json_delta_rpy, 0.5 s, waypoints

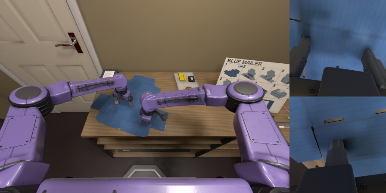R 415 -21 15, 0 0 -100, 95 -32 0, 0. L 549 139 16, 1 2 -100, -33 -94 -2, 94. Base. Head 0 52. Camera 125 0 630, 62 0 -79, 0 -100 0

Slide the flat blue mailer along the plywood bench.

{"right": {"position": {"x": 11.0, "y": -27.0, "z": -6.4}, "rotation": {"roll": 0.2, "pitch": -0.1, "yaw": 4.7}}, "left": {"position": {"x": -3.9, "y": -17.0, "z": -3.4}, "rotation": {"roll": 0.0, "pitch": -0.1, "yaw": 4.0}}}
